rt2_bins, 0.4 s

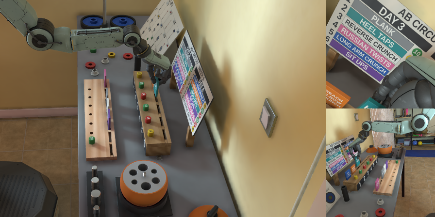R 761 116 166, -1 0 -100, 99 16 -1, 3, tips 19 45 149, 31 66 150, 8 67 150, -14 51 67. Base. Camera 695 -1397 1254, 5 77 -63, 100 0 8

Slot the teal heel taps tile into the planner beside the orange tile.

0 132 129 119 128 128 128 255 128 128 128 128 128 128 128 128 128 128 128 128 128 128 128
